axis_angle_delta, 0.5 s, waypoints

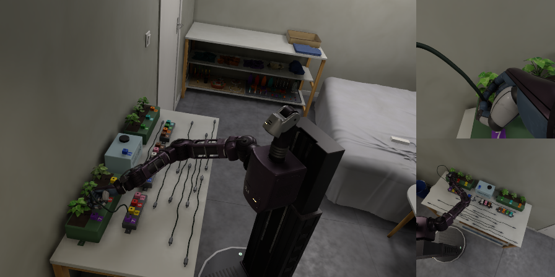R 713 -178 134, 63 65 -43, 71 -71 -2, 0, tips 15 28 91, 16 43 92, 6 38 53, -8 36 47, -18 36 43. Base. Camera 729 711 1075, -39 -73 -57, -91 39 12

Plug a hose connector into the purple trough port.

position: -0.1 0.1 -1.1; thumb: 0.2 1.8 -1.0; index: 0.4 -1.5 -1.2; middle: 0.0 0.0 0.0; ring: 0.0 0.0 0.0; little: 0.0 0.0 0.0
base: 0.0 0.0 0.0
